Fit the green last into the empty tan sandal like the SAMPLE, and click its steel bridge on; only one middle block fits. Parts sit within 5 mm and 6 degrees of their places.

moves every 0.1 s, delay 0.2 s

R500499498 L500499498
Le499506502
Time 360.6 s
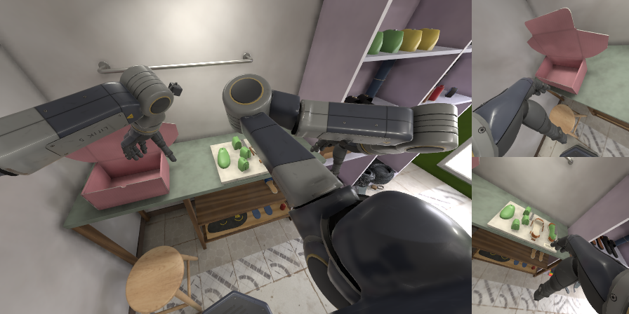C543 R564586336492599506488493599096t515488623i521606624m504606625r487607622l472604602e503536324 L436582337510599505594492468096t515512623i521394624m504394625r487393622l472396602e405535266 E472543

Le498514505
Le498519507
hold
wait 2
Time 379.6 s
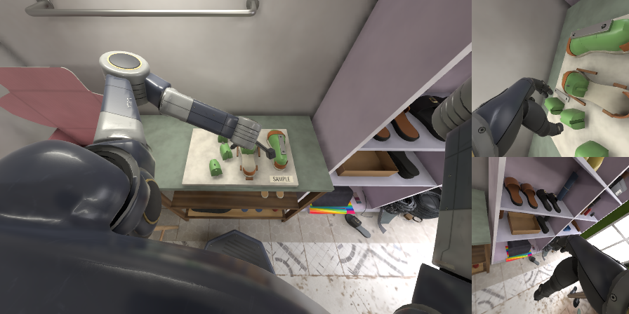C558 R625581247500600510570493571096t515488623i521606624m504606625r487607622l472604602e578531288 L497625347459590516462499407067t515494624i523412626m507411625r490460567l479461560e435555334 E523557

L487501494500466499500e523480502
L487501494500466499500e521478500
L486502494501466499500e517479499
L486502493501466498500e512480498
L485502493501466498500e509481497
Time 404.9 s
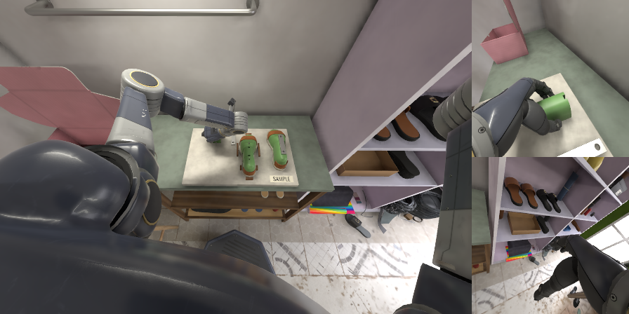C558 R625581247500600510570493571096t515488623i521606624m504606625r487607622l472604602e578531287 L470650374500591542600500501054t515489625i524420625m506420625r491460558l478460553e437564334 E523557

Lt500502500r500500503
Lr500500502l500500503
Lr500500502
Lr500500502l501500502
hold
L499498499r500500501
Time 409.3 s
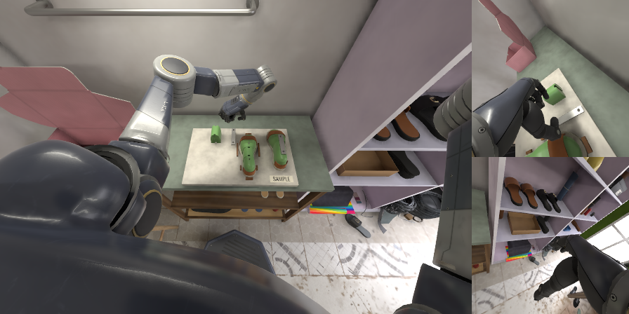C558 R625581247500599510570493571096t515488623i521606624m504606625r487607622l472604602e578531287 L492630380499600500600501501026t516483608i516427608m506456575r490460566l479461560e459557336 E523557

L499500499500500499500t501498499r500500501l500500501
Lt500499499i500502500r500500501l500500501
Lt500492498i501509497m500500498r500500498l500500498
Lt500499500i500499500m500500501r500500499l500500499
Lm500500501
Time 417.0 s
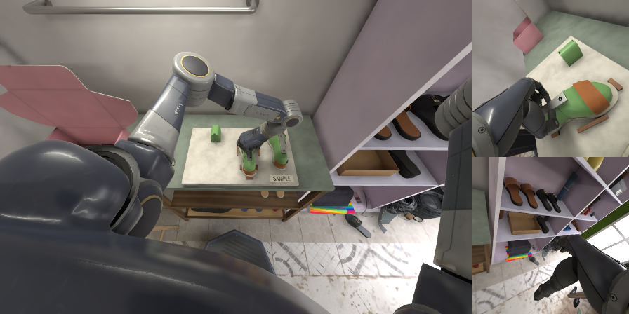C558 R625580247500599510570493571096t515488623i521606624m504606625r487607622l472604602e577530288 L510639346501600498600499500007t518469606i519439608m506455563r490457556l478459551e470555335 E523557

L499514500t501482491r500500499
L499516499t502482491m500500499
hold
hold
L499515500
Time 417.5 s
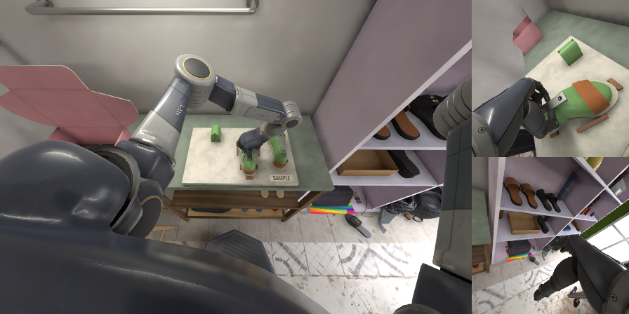C558 R625580248499599510570493571096t515488623i521606624m504606625r487607622l472604602e577531289 L510640347500600498600500500008t518469605i519437606m506455563r490457556l478459551e471556336 E523557

Li503520492
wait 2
L499510500
L499504499t501487496i502513496
L499500499t500496499i500504499
L499497499t500501500i499499500
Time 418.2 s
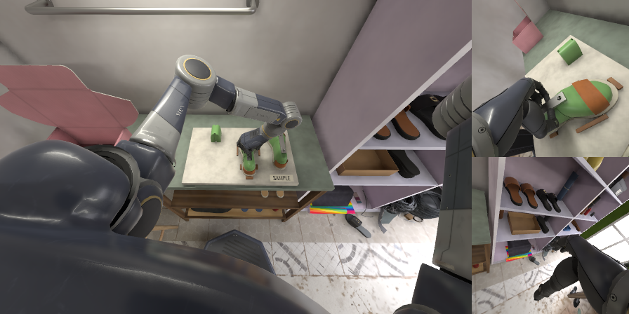C558 R625580248499599510570493571096t515488623i521606624m504606625r487607622l472604602e577531288 L510641347500600498600500500005t518468604i519440605m506455562r490457556l478459551e471557336 E523557

Lt500503501i499498500
L498498499t500504500i500498499
L499497499t499505500i500497500
L499495499t499506501i499495501m500501505r500502504l500500503
L498482498501500500500t499504501i499495501m500501506r500501504l500501503
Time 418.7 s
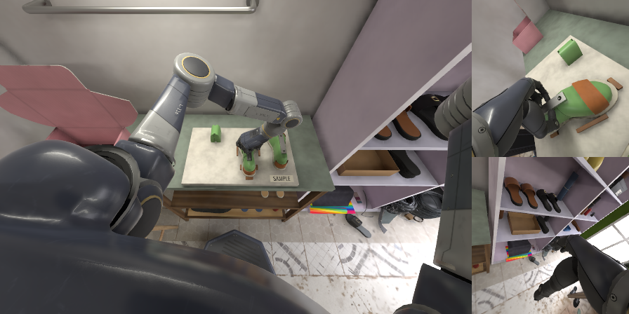C558 R625580247500600510570493571096t515488623i521606624m504606625r487607622l472604602e577530287 L510640346501600497600499500010t518471605i518436606m506455562r490457556l478459551e470556335 E523557

L497467496503500499500t500504501i499495501m500499507r500502507l501502506
L492460488509500494500t499510503i498488503m500500506r500501504l500501503e483459498
L485461478514500491500t498512506i498487507m500500505r500500503l500500503e475450495
L481468474517500490500r500500502l500500502e472461494
L482477475516500490500t498505504m500500502r500500502e473478496
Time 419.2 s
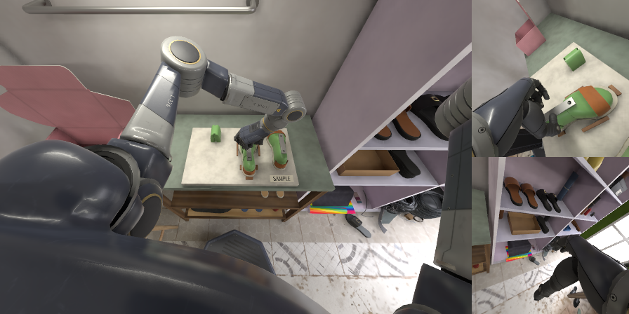C558 R625580247499600510570493571096t515488623i521606624m504606625r487607622l472604602e577530287 L509627344505600504600495500023t517479607i517427608m506456570r490459563l478460556e465545334 E523557

L486485480512500491500t499502502r500500502e480488497
L491490487509500494500r500500502l501500501e489490497
L495495493505500497500e496495498
hold
hold
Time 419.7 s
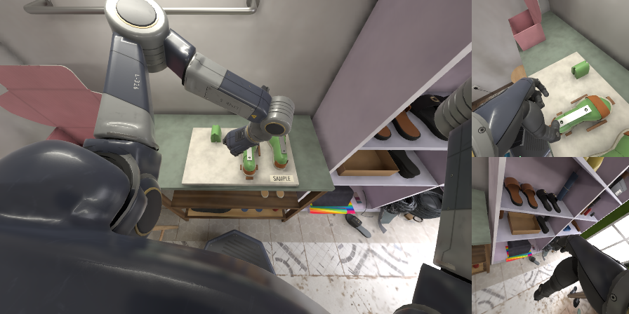C558 R625580247500599510570493571096t515488623i521606624m504606625r487607622l472604602e578530287 L503615334520593530598480496038t515489613i515417614m506456574r490459565l478460559e454531332 E523557

hold
hold
hold
hold
hold
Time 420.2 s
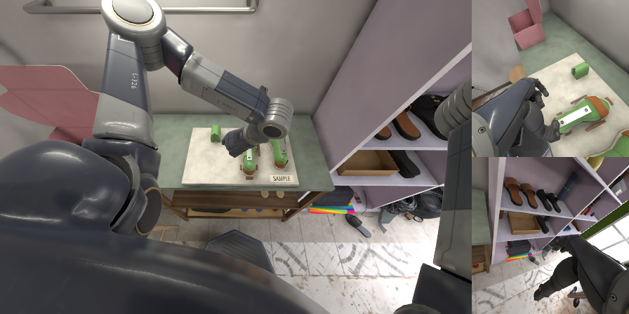C558 R625580247500600510570493571096t515488623i521606624m504606625r487607622l472604602e577530287 L502615333521593532598479496037t515489613i515417614m506456574r490459566l479460559e453531331 E523557

hold
hold
hold
hold
hold
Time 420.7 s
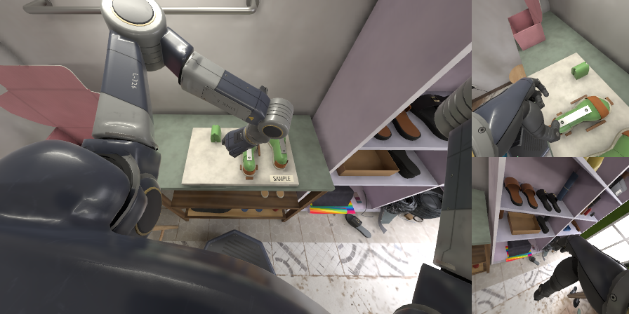C558 R625580247500599510570493571096t515488623i521606624m504606625r487607622l472604602e577530287 L502615333521593531598479496037t515489613i515417614m506456574r490459566l479460559e453531331 E523557

done
